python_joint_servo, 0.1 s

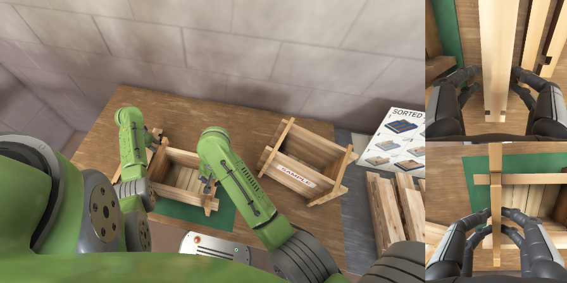R joints -47 -38 88 52 46 -129 4, 323 62 172, 0 0 -100, 2 100 0, 8, tips 18 -11 146, 18 13 146, -18 12 146, -18 -12 146. L joints 30 -4 37 59 36 -111 -83, 439 402 30, 0 0 -100, -1 100 0, 60, tips 18 38 146, 18 -38 146, -18 -39 146, -18 38 147. Torso joints 821. Base. Head 13 60. Camera 97 16 847, 48 11 -87, 22 -97 0
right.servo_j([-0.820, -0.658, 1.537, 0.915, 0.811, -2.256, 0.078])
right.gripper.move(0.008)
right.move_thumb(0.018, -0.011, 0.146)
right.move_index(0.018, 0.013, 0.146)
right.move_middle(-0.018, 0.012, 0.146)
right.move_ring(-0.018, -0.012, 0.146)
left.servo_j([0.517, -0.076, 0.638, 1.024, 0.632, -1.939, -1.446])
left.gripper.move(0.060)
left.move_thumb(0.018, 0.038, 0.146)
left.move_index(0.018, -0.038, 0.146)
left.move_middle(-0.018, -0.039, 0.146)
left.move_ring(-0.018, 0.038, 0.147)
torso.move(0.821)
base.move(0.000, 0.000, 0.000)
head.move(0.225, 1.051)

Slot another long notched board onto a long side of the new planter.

right.servo_j([-0.820, -0.659, 1.538, 0.916, 0.809, -2.256, 0.077])
right.gripper.move(0.000)
right.move_thumb(0.018, -0.007, 0.144)
right.move_index(0.018, 0.006, 0.144)
right.move_middle(-0.018, 0.006, 0.144)
right.move_ring(-0.018, -0.005, 0.144)
left.servo_j([0.517, -0.075, 0.637, 1.023, 0.631, -1.937, -1.446])
left.gripper.move(0.051)
left.move_thumb(0.018, 0.033, 0.146)
left.move_index(0.018, -0.033, 0.146)
left.move_middle(-0.018, -0.034, 0.146)
left.move_ring(-0.018, 0.033, 0.147)
